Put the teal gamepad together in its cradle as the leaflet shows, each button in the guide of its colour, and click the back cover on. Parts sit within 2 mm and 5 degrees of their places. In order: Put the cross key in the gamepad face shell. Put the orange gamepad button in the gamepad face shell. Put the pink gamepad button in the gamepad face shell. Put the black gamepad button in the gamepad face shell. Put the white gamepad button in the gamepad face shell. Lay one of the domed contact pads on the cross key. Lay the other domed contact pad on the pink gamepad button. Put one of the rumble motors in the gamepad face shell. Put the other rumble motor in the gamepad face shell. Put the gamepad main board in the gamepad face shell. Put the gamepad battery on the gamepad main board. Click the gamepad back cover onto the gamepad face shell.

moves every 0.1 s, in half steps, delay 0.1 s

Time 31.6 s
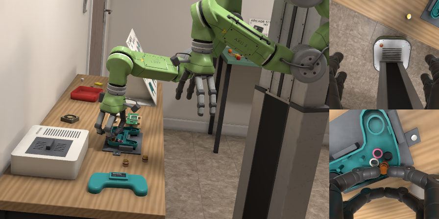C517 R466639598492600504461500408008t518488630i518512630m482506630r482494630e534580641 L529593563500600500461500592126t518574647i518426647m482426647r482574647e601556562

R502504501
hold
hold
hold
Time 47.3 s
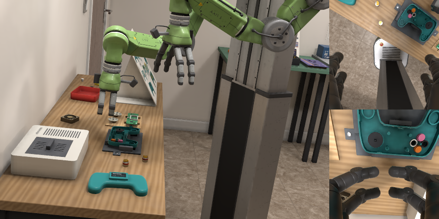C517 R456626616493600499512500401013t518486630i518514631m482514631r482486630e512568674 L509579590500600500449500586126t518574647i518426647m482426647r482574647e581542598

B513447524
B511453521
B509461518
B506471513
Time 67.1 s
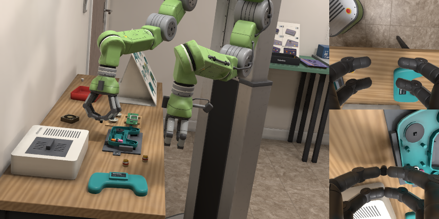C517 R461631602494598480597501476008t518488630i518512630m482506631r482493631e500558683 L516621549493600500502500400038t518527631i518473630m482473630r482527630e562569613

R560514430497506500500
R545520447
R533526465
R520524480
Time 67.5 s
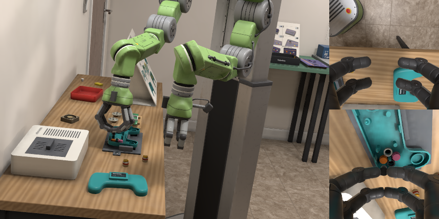C517 R471635590494598479596501473008t518488630i518512630m482506631r482493631e500558675 L516621549493600500502500400038t518527631i518473630m482473630r482527630e562569613

R511518491498500499500
hold
hold
hold
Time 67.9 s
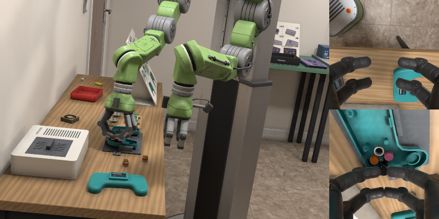C517 R472637589494598479596500473008t518488630i518512630m482506631r482493631e500558673 L516621549493600500502500400038t518527631i518473630m482473630r482527630e562569613

hold
hold
R500500503
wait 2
R500498503
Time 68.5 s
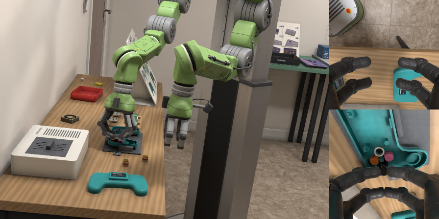C517 R472637589494598479596500473008t518488630i518512630m482506631r482493631e500559673 L516621549493600500502500400038t518527631i518473630m482473630r482527630e562569613

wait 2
R500498506501500498500
R502500507504500498500
hold
R502502504
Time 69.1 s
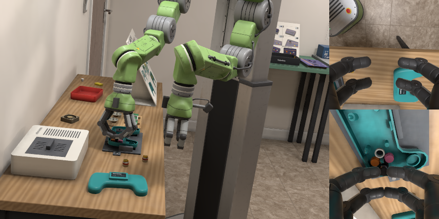C517 R472637589495598481596500473008t518488630i518512630m482506631r482493631e500558673 L516621549493600500502500400038t518527631i518473630m482473630r482527630e562569613

hold
R500502503
R502502501
R500502503
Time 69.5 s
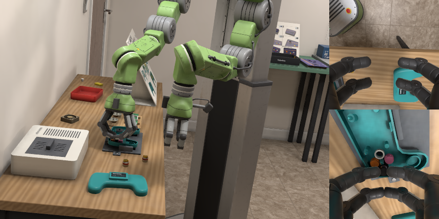C517 R472638589495598481596500473008t518488630i518512630m482506631r482493631e500558673 L516621549493600500502500400038t518527631i518473630m482473630r482527630e562569613

R500502503
R502504501
R502502501
hold
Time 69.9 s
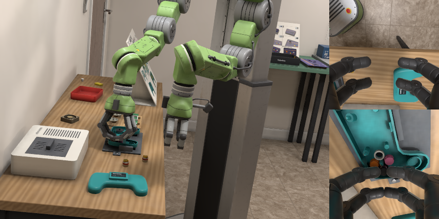C517 R472639589495598481596500473008t518488630i518512630m482506631r482493631e500559672 L516621549493600500502500400038t518527631i518473630m482473630r482527630e562569613

hold
R500500503
R500502503i500498499
Rt500501500i500499500m500499500r500501500
R500500500t500499500i500501500m500501500r500499500
Rt500498500i500502500
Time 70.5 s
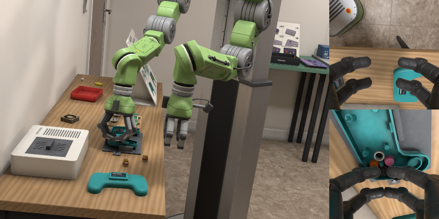C517 R472639589495598481596500473008t518488631i518512630m482506631r482493631e500559672 L516621549493600500502500400038t518527631i518473630m482473630r482527630e562569613

Rt500497500i500503500m500502500r500498500
Rt500497500i500503500m500508500r500493500
Rt500499500i500501500
hold
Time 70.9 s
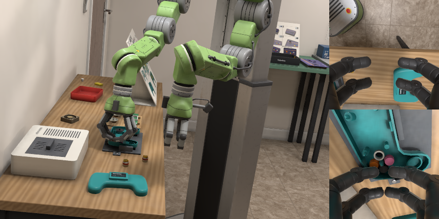C517 R472640589495598481596500473014t518485631i518515630m482511631r482489631e500559672 L516621549493600500502500400038t518527631i518473630m482473630r482527630e562569613

hold
R500498503
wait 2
R500492503t500498500i500502500m500502499r500498499
R499482504
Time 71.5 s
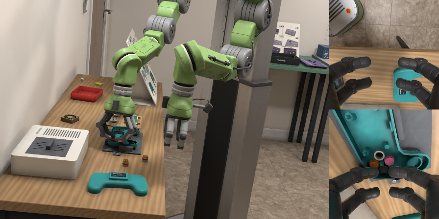C517 R472639589495598481596500473014t518485631i518515630m482515631r482485631e500559672 L516621549493600500502500400038t518527631i518473630m482473630r482527630e562569613

R496468507r500498500
R491460516
R477466536502506501500
R461478558503514500500
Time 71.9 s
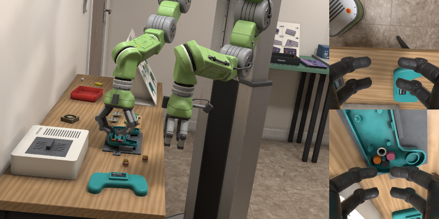C517 R470633592495598481596500473017t518483630i518516630m482517630r482483631e500558676 L516621549493600500502501400038t518527631i518473630m482473630r482527630e562569613

R447486578504522498500
R440490591505526497500
R441492597505530497500
R441494600504532498500e506498545
